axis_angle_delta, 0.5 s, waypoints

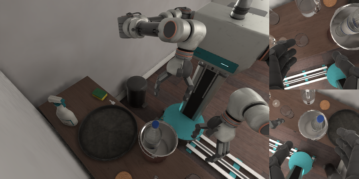R 548 -7 420, 41 15 -90, 46 -89 6, 95, tips 0 -57 145, 23 56 147, 0 56 146, -23 55 147. L 587 194 300, 40 -6 -92, -38 -92 -10, 79, tips 0 50 145, 23 -47 147, 0 -47 147, -23 -47 147. Camera 919 134 895, -47 -43 -77, -68 74 0

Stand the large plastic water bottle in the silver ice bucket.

right position: -0.1 -0.2 0.4; rotation: -0.33 0.94 -0.06 0.2; gripper: 9.6; thumb: 0.0 0.0 0.0; index: 0.0 0.0 0.0; middle: 0.0 0.0 0.0; ring: 0.0 0.0 0.0
left position: 0.0 0.0 0.0; gripper: 7.9; thumb: 0.0 0.0 0.0; index: 0.0 0.0 0.0; middle: 0.0 0.0 0.0; ring: 0.0 0.0 0.0
